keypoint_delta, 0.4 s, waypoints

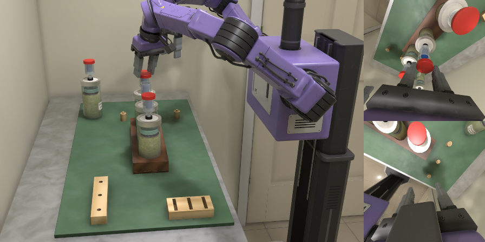R -37 440 1609, 0 100 0, -73 0 68, 56. L -117 447 1409, -19 95 25, -80 0 -61, 41. Base. Camera 735, 0 40 92, 100 -1 0

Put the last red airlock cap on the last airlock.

R500500500499501500499501500 L501504502505500503496499497 B500500500
